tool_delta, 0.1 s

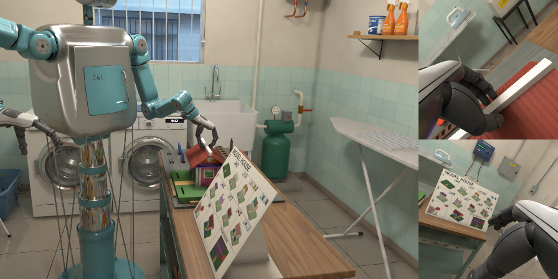R -467 319 985, 33 92 21, 94 -30 -18, 96, tips 15 -12 123, 21 106 124, 4 106 125. L 3 454 1511, 2 100 -1, -98 2 -19, 25, tips 15 -26 124, 24 -67 125, 6 -67 125. Base. Camera 1450, 1 27 96, 100 -4 0

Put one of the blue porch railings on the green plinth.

Rt500500500 L500500486500500500501t500500500i500500500m500500500 B500500500
